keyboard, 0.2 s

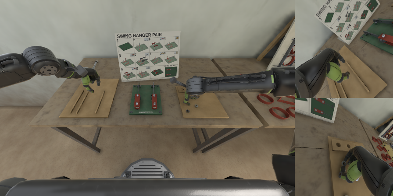R 240 467 378, 0 100 -1, 58 0 81, 7, tips 17 30 106, 18 63 107, 7 43 75, -10 40 66, -22 39 59. L -266 349 367, 0 100 0, -26 0 -97, 22, tips 15 -21 124, 15 -72 125, 7 -44 74, -10 -40 66, -21 -39 59. Base. Head 0 50. Camera 462, 0 77 64, 100 0 0

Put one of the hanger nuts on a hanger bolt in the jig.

R> x3 thumb 0 3 0 index 0 -2 1 L> x1
